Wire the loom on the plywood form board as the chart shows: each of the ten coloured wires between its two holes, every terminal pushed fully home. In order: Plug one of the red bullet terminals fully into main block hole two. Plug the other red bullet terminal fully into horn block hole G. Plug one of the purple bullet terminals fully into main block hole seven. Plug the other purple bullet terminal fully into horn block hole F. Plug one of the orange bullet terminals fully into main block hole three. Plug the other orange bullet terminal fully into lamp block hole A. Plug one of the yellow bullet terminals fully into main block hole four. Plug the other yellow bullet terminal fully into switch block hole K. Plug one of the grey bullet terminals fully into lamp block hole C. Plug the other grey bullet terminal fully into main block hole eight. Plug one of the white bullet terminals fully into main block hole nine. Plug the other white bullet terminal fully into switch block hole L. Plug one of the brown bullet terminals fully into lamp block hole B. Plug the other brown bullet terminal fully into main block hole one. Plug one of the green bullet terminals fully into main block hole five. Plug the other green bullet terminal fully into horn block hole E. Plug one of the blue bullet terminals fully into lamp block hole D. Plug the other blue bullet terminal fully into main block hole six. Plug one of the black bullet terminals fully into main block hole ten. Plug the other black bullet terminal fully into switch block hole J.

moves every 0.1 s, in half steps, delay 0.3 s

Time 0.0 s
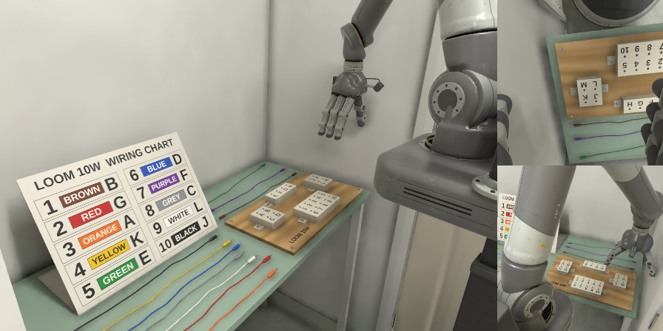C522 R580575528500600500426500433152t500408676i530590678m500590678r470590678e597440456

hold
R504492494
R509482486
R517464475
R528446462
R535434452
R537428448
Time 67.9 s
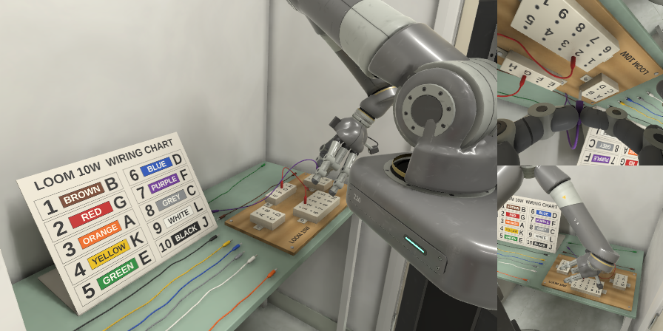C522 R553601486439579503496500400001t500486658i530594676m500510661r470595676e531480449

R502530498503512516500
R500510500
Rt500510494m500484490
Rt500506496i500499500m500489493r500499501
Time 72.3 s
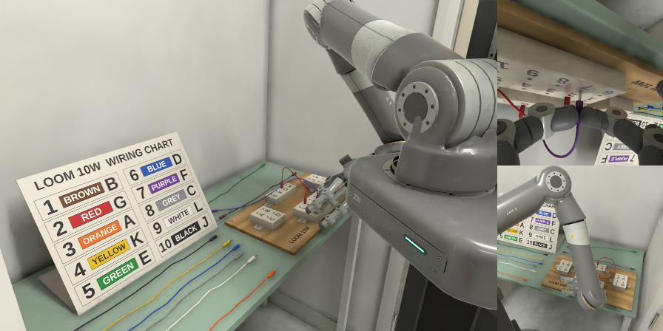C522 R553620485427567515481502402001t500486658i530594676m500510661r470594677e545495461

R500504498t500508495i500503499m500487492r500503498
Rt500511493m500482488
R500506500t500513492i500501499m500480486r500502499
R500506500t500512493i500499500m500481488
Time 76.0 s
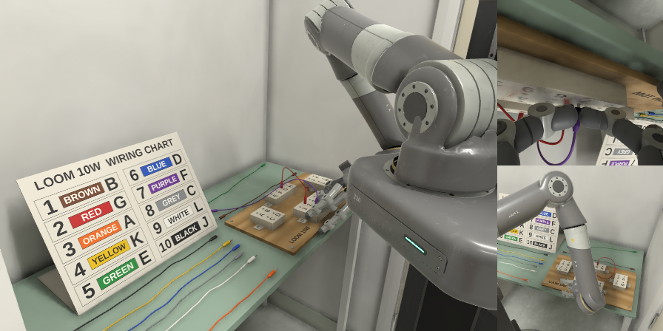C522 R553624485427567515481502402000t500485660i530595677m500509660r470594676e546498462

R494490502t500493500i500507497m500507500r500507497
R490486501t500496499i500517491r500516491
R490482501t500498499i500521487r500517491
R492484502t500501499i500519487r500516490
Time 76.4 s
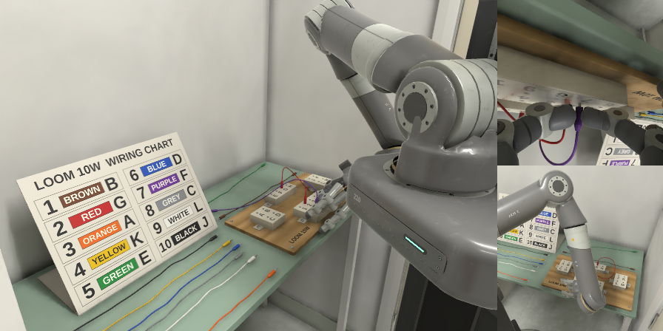C522 R553623485427567515481502402008t500482660i530596676m500513660r470595676e545498461

R494488500t500501499i500512491r500514490
R496494500i500509492r500512491
Ri500506495r500509493
Rr500505496
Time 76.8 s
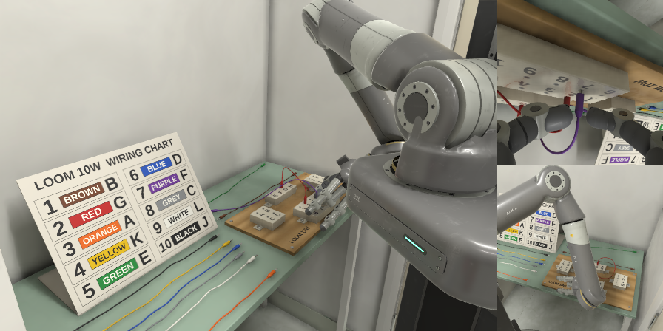C522 R551620485427567515481502402013t500480658i530618662m500517660r470615665e544494460

hold
Rt500504500m500496500r500501499
Rt500505500m500495500
Rt500505500m500495500
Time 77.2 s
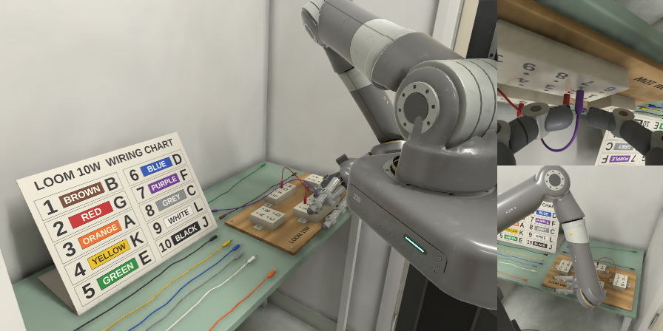C522 R551620485427567515481502402013t500480658i530625657m500517660r470624657e544494460

Rt500504500m500495500
Rt500504500m500495500
Rt500504500m500495500
Rt500503498m500494497r500499501
Rt500511493i500496503m500482488r500495504
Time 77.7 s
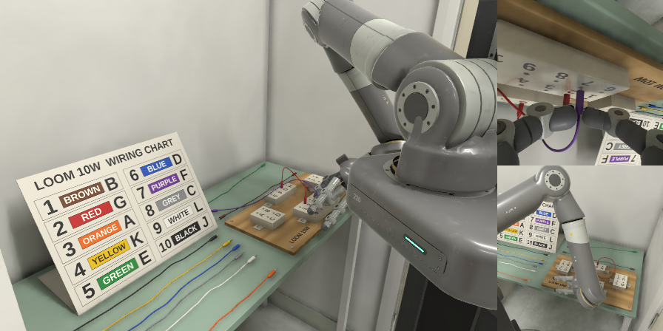C522 R551620485427567515481502402002t500485658i530625657m500511660r470624657e544494460

Rt500517488i500493506m500472479r500493506
Rt500519487i500492507m500470477r500493506
Ri500492506r500492506
R500502500i500492506m500469477r500492506
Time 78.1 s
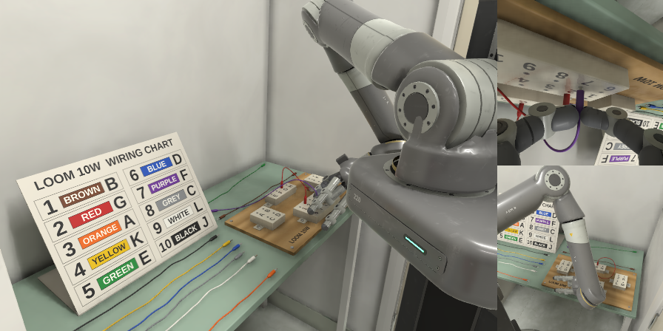C522 R551620485427567515481502402001t500486659i530622659m500510661r470622659e544494460

R498504502t500519486i500492506r500492506
R498508502i500492505r500492505
R498512502i500493505m500469476r500492505
R498516500t500519487i500497502
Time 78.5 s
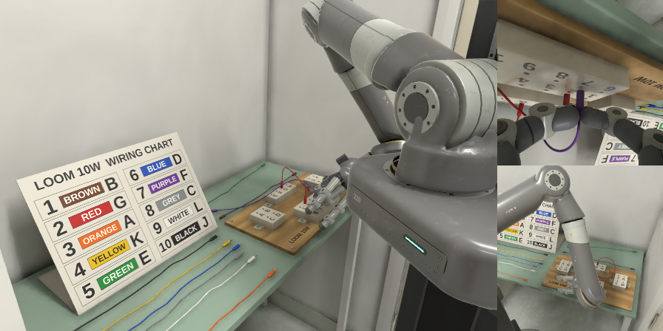C522 R551620485427567515481502402000t500487659i530613667m500510661r470613667e544494460

R500518498i500497502r500494503
R502518498i500501499m500470478r500495503
R502518498
R502518498r500496502
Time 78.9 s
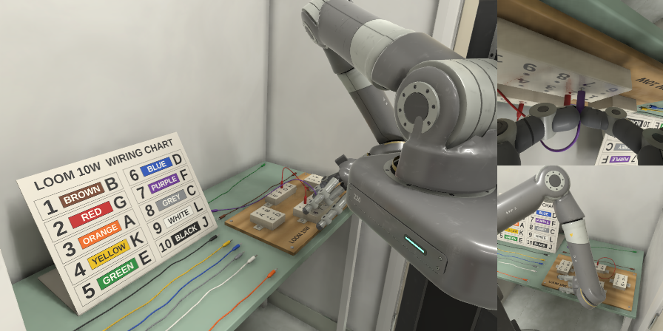C522 R550621486427567515482502402000t500488657i530607671m500509660r470605672e544495460

R502522498
hold
hold
R502512500t500518489m500471479r500499500
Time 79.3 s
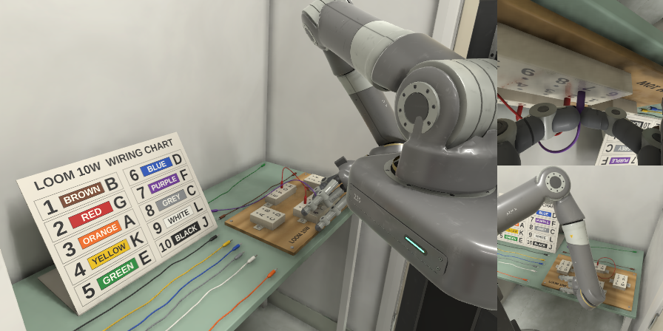C522 R550622486427567516482503402000t500488657i530603673m500509660r470599675e544496461

R500502500t500512493i500510494m500478486r500506497
R500502500t500502498i500517488m500494495r500517490
R500500500t500494501i500515489m500506500r500523485
R500488502t500493501i500515487m500508500r500520486
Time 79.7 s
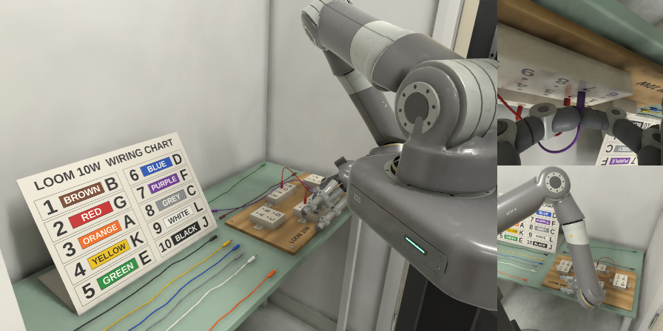C522 R550621486427567515481502402000t500488657i530603673m500509660r470597675e544496460

R498474502t500493501i500509492m500509500r500513490
R496466500498508496500m500505501
R496464500498516492500t500499500m500501500
R496464500497524488500r500501499
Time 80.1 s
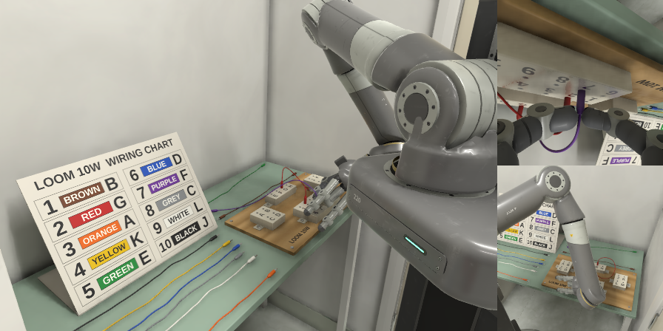C522 R550620486427567515481502402008t500483658i530620661m500515660r470621661e543493459

R494466500493530486500m500499500e444452457
R492466500491534485500e437448448
R488468501491534483500e439446440
R488470501491532485500r500502498e444448437
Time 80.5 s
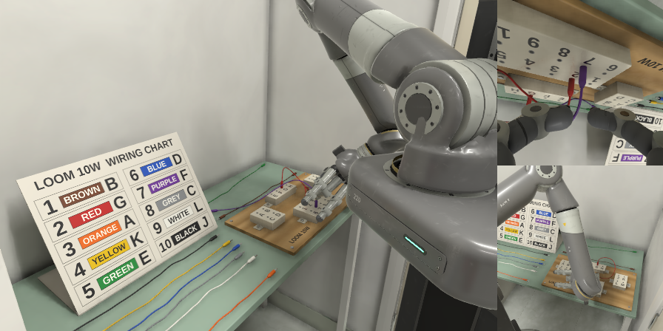C522 R549612486435572524467502405014t500481658i530624657m500517660r470624658e535482452

R486470501489532485500
R484470501489534485500
R480470503489534487500
R478472503487532489500r500503497
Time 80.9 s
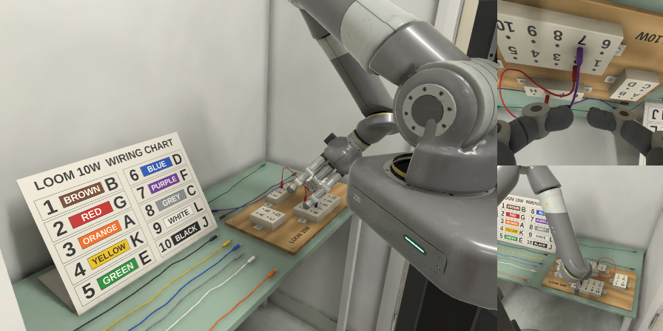C522 R547605487451581533445500417013t500481658i530624657m500517660r470623659e522471438

R476476505485532489500
R472480504485534489500
R470482504485534489500
R468484504484532491500
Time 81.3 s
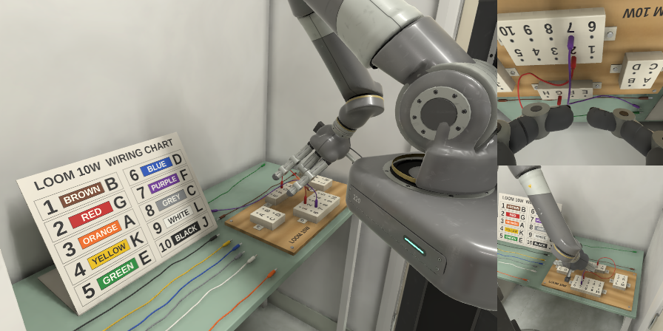C522 R543599487467588535425498434013t500481658i530624657m500517660r470623659e514462422

R468488504484532493500
R466490506484532493500e474502466
R466494506482534495500
R466498504482534497500
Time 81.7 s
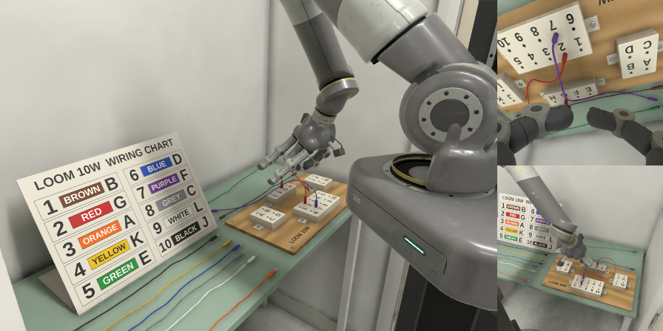C522 R537595488482593531411498455013t500481658i530624657m500517660r470622659e510458411

R466500504482534497500
R466502504482532497500
R464504504482532499500
R468506504482534503500
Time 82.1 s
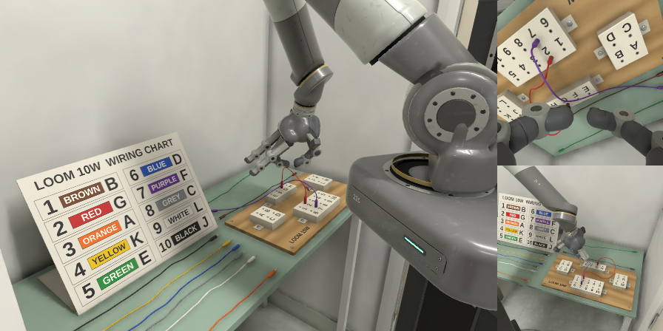C522 R530594489492597522402497479013t500481658i530624657m500517660r470622659e504461407

R468508504482534503500
R468508504482534503500
R468510504484532505500
R468512504484532507500
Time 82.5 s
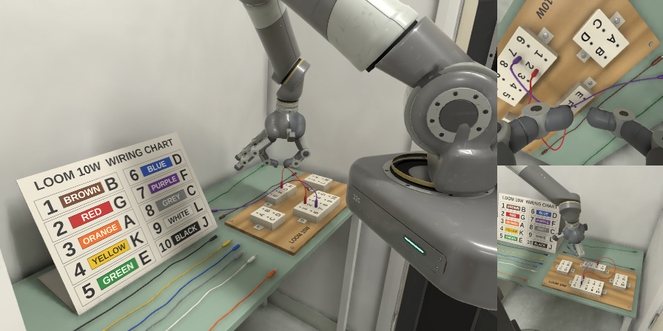C522 R522595489496599510400496504013t500481658i530624657m500517660r470622659e499467408

R470512504484532507500
R470512506485532509500
R468514504485532509500
R470514504485532511500
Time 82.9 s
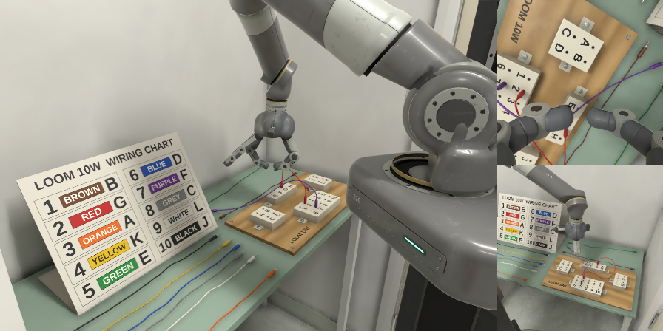C522 R515597490494600498405495529013t500481658i530624657m500517660r470622659e499472414

R472514504485532511500
R470514504487532513500
R470516504487532513500
R472518502487532513500
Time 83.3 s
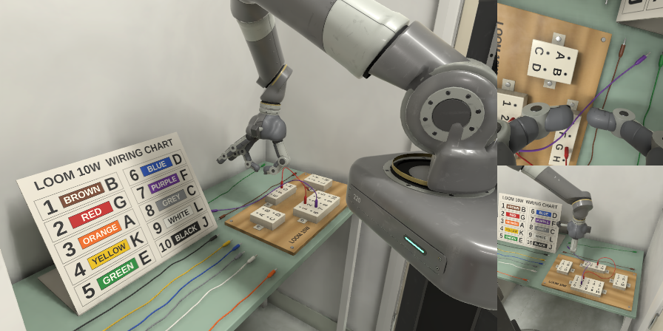C522 R508600491486598489415493552013t500481658i530624657m500517660r470622659e501475421

R472518504489532513500
R474518504491532516500
R474518503491532518500
R474518503493532516500
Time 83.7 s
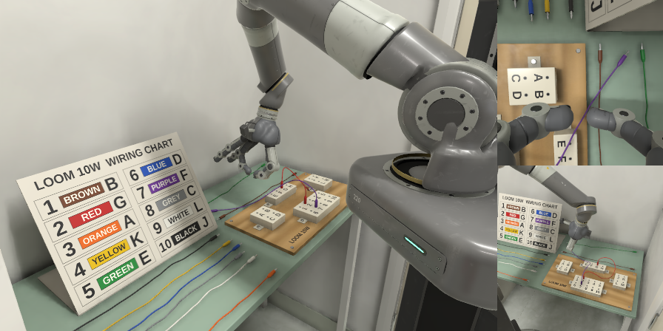C522 R501604491474595485431493572013t500481658i530624657m500517660r470622659e505477427

R474520504493532516500
R474520503495532518500
R476520503497532518500
R476522503497532518500
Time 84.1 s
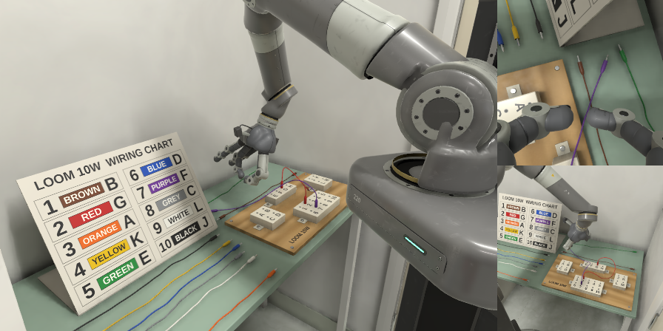C522 R495608492460591487452491587013t500481658i530624657m500517660r470622659e508478431

R476524503497530518500
R476524503499530518500
R478524501499532518500
R480526499501532518500
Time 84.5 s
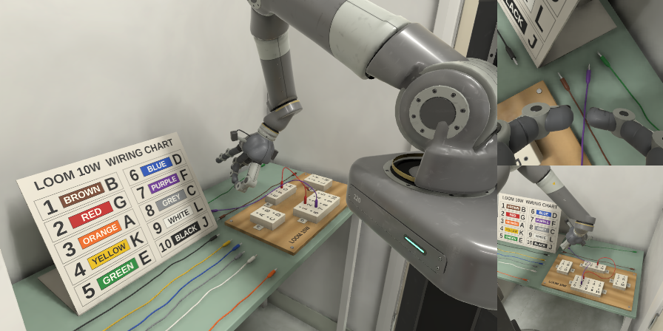C522 R489613493446584495476490596013t500481658i530624657m500517660r470622659e511479435

R482528501503530516500
R486528501503522512500e497522512
R490528501502514508500e493524510
R494518500
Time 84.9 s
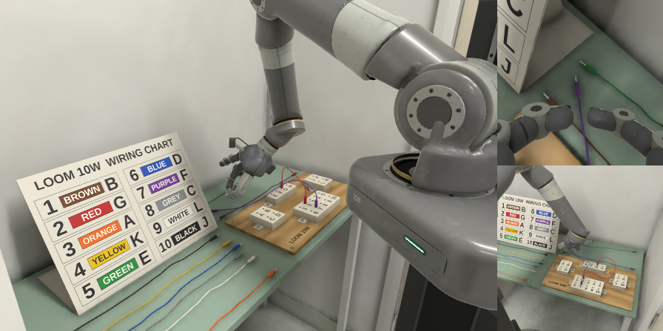C522 R484618494436576509501489599013t500481658i530624657m500517660r470622659e513482439

R498506500500502502500
hold
hold
hold
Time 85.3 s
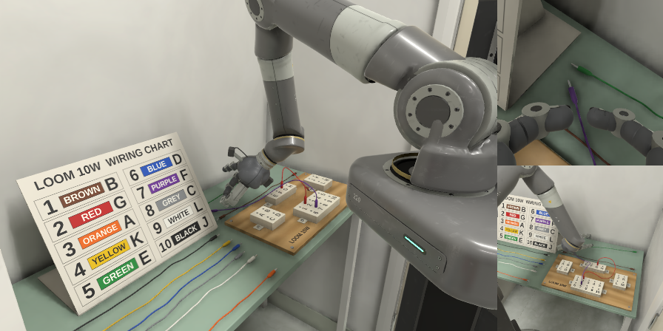C522 R482623494433573516510488599013t500481658i530624657m500517660r470622659e513485440

hold
R498498500
hold
hold
hold
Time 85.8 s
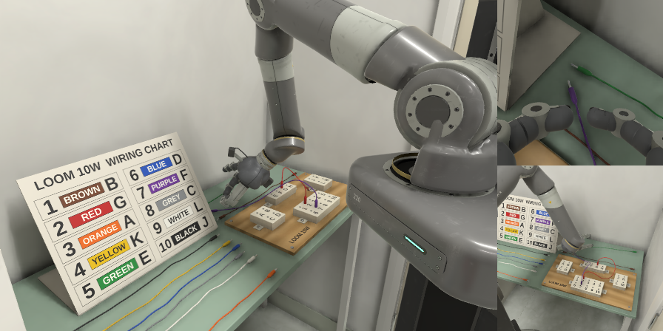C522 R482623494433573516510488599013t500481658i530624657m500517660r470622659e513485440

R494508502
R484516501500498500500
R472528502500494500500
R466534504502494500500
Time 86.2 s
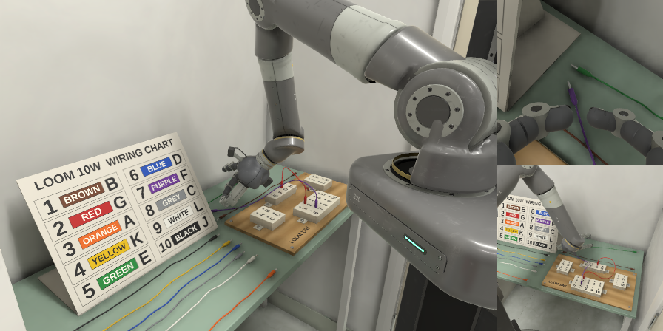C522 R481624494433573516510488599013t500481658i530624657m500517660r470622659e513486440

R472536502502494500500
R478532501
R490524501
R498516500500500500500
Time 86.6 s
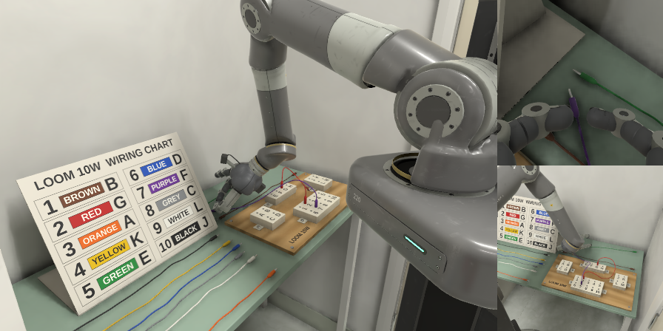C522 R474631495432572513506488599013t500481658i530624657m500517660r470622659e510493442

R500508500
R500506500r500502498
Rr500503497
hold
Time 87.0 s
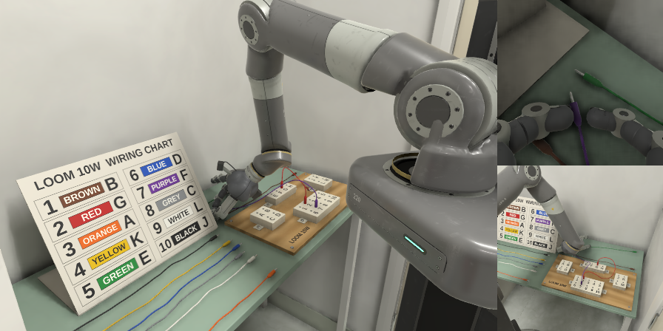C522 R473634495432572513505487599013t500481658i530624657m500517660r470623659e510496442

hold
Rt500504501m500495500r500502498
hold
Rm500495500
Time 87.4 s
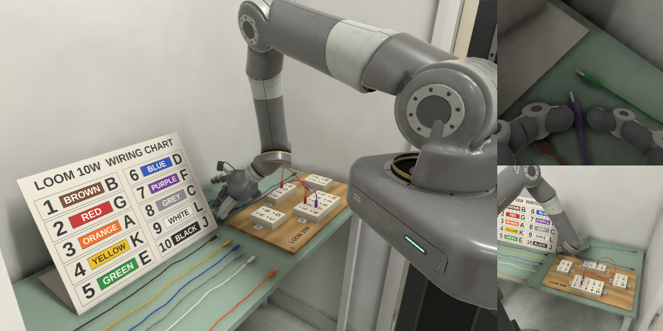C522 R473634495432572513505487599013t500481657i530624657m500517660r470623659e509496442

Rt500504501m500495500
Rm500495500
Rt500499500m500498500
Rt500502499i500498502m500494497r500501499
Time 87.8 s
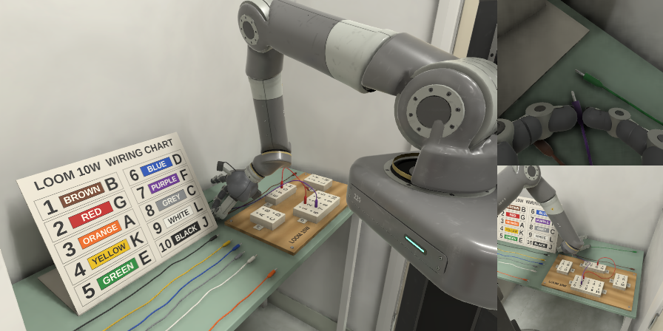C522 R473634495432572513505487599003t500485657i530624657m500512660r470623659e509496442

Rt500504498i500494505m500492496r500498502
R502502500i500493506m500492496r500496504
R502500500i500492506m500492495r500494505
R500494500t500506497i500492506m500491495r500493505
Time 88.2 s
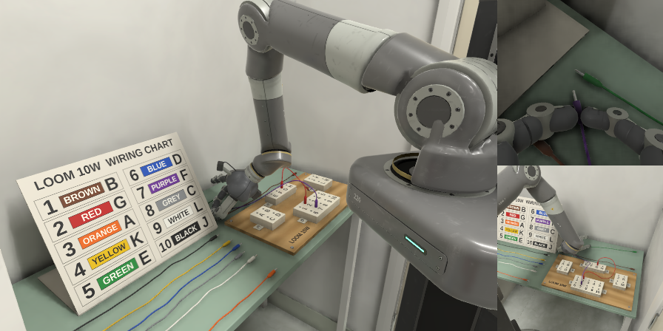C522 R473634495432572513505487599002t500485658i530623659m500510660r470623659e509496442

R500484498i500492506m500490494r500493506
R498474498t500507496i500492505r500492506
R500466500i500492505m500489494r500492506e497474486
R500468500t500506497i500492505m500492496r500494504
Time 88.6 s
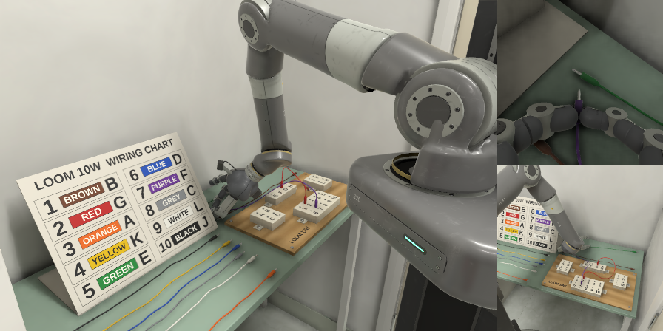C522 R473633495432572513505487599001t500485658i530613666m500510660r470617663e510495442

R498476500t500505497i500492505m500493496r500498501
R500486500i500492504
Ri500494503r500503498
Ri500496502
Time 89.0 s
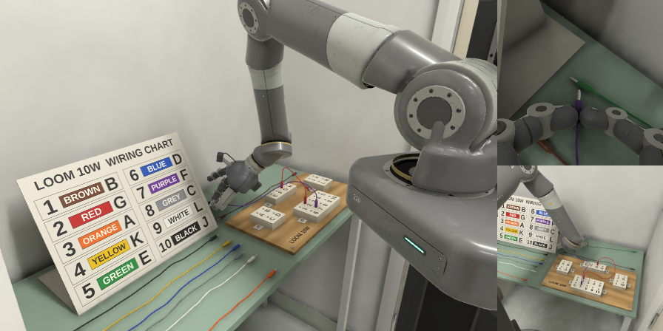C522 R473626495432572513505488599001t500485658i530604672m500510660r470606672e509490440

Ri500496502r500504497
hold
R506492500500494494500m500492496
R516476503499484484500m500492495
R522466507497476478500t500506497m500491495
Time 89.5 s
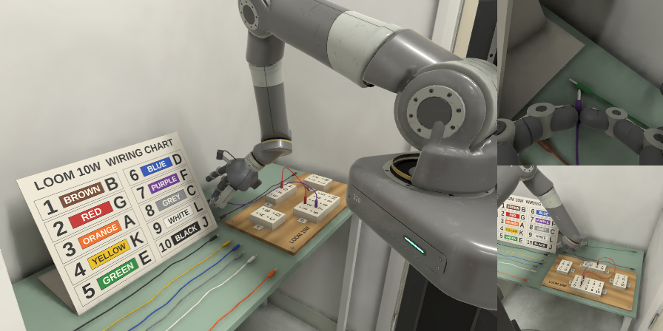C522 R473626495432572513505488599001t500485658i530596676m500510660r470604673e510489439

R527464510499474476500
R527466510501474474500t500507496m500489494
R528466508501476474500t500508495m500487493
R526464507503474474500t500509494m500486491
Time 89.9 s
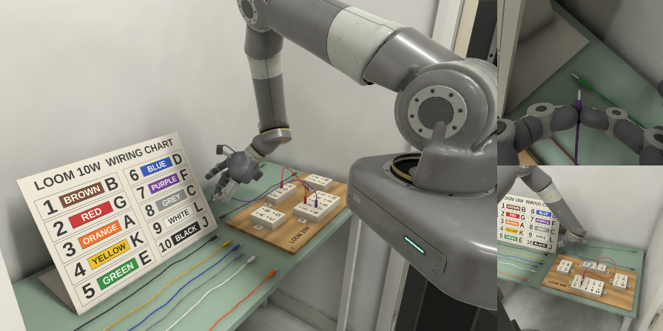C522 R477620496440580504491488599001t500485658i530595676m500510660r470602674e508484436

R527466510505474474500t500510494m500484490
R527466510505474476500t500511493m500483489
R527466510507474476500
R529466510507474476500
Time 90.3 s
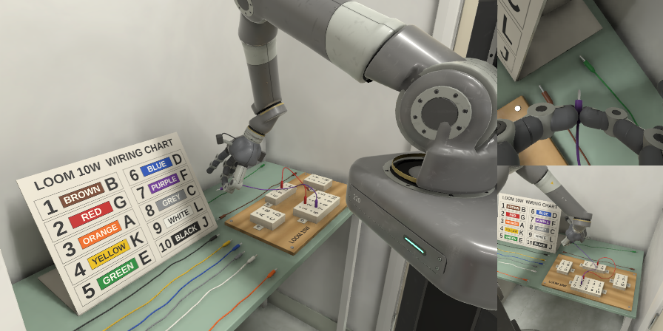C522 R483613497456590496470490595001t500485658i530595676m500510660r470602674e505481430

R530468508509474476500
R528470508511474477500
R530470508511474477500
R531470510513474479500
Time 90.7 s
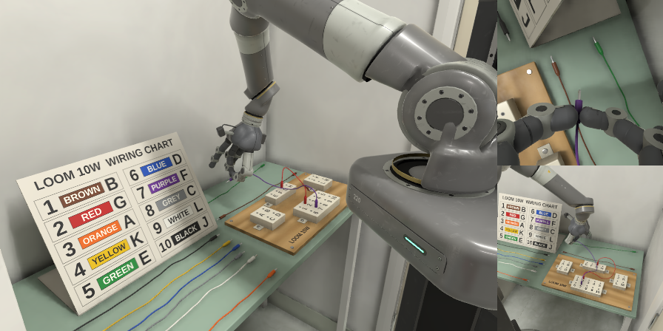C522 R490606500474596495451491587001t500485659i530595676m500510660r470602674e501479424

R531472510515474481500
R532472508515474481500
R534472508517474481500t500510493i500499500m500484490
R535476510517474481500t500509494m500486491
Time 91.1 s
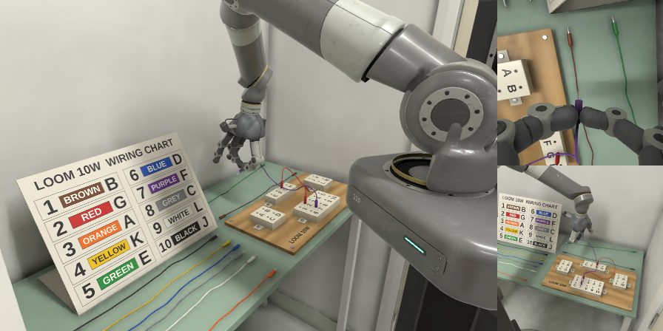C522 R497599502490599501433493574001t500485659i530595676m500510660r470602674e497477417

R535478510519474481500t500510493m500484490
R535480510519474483500t500509494m500486491
R537482510519474485500t500510493m500484490
R541490512521474487500t500509494m500486491
